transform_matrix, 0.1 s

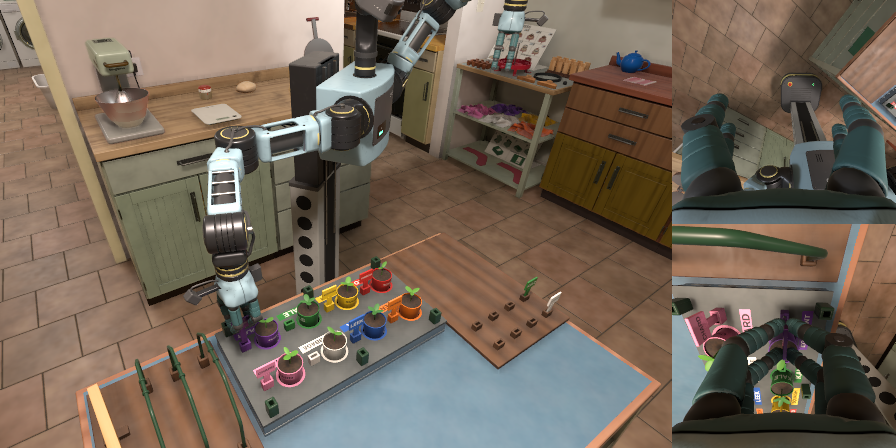R 42 -717 122, 0 0 -100, -84 54 1, 0, tips 18 -6 131, 19 10 131, -19 8 130, -19 -8 130. L 414 185 464, 0 0 -100, 0 -100 0, 112, tips 19 66 131, 19 -66 131, -19 -66 131, -19 66 131. Base. Camera 422 -1180 753, -30 77 -57, 93 37 1
right matrix: -0.542 -0.841 -0.005 0.042 -0.841 0.542 0.002 -0.717 0.001 0.005 -1.000 0.122; gripper: 0.000; thumb: 0.018 -0.006 0.131; index: 0.019 0.010 0.131; middle: -0.019 0.008 0.130; ring: -0.019 -0.008 0.130
left matrix: 1.000 0.000 -0.002 0.414 0.000 -1.000 0.001 0.185 -0.002 -0.001 -1.000 0.464; gripper: 0.112; thumb: 0.019 0.066 0.131; index: 0.019 -0.066 0.131; middle: -0.019 -0.066 0.131; ring: -0.019 0.066 0.131
base: 0.000 0.000 0.000

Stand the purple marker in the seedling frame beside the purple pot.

right matrix: -0.541 -0.841 -0.005 0.042 -0.841 0.541 0.002 -0.716 0.001 0.005 -1.000 0.114; thumb: 0.018 0.003 0.127; index: 0.019 -0.003 0.125; middle: -0.019 -0.002 0.126; ring: -0.019 0.002 0.126
left matrix: 1.000 0.000 -0.003 0.414 0.000 -1.000 0.000 0.186 -0.003 0.000 -1.000 0.464
